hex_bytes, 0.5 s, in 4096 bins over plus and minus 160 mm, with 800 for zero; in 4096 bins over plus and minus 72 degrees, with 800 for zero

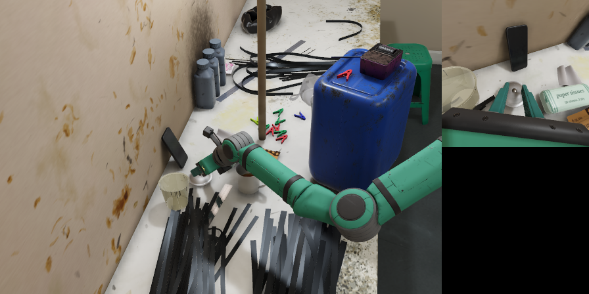R -128 1101 1253, -47 72 51, 73 0 68, 34. Camera 1141, -3 63 78, 100 5 0

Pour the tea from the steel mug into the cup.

83D94E3F78597DA79458B
